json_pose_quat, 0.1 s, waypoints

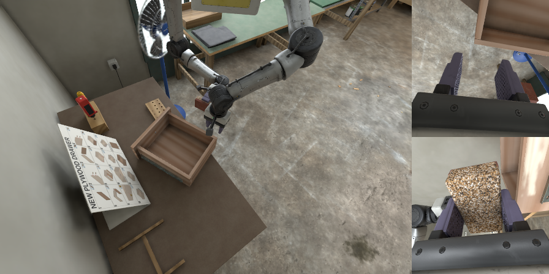R 362 -55 972, 89 -46 0, -1 -2 -100, 54. L 537 -5 1029, -1 -2 -100, -46 -89 2, 50. Base. Camera 1019 -53 1700, -53 1 -85, -5 100 5
{"right": {"position": [0.362, -0.055, 0.972], "rotation": [0.360, -0.374, 0.600, -0.608], "gripper": 0.054}, "left": {"position": [0.537, -0.005, 1.029], "rotation": [0.010, 0.971, -0.238, -0.005], "gripper": 0.050}, "base": [0.000, 0.000, 0.000]}

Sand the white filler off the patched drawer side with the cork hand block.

{"right": {"position": [0.362, -0.055, 0.942], "rotation": [0.355, -0.379, 0.601, -0.607], "gripper": 0.044}, "left": {"position": [0.537, -0.005, 0.998], "rotation": [0.007, 0.972, -0.233, -0.002]}}
